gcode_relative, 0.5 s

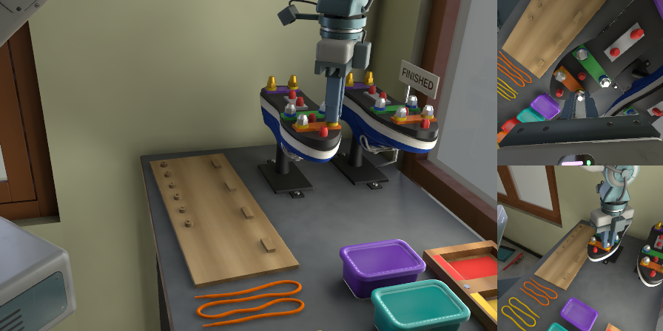R 609 -238 956, 1 -1 -100, 98 20 0, 15. Base. Camera -107 -527 1229, 76 47 -44, 54 -84 3

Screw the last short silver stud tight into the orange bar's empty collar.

G91 G1 X-0.6 Y0.8 Z0.8 A0.7 B-0.7 C-59.9 S0.4
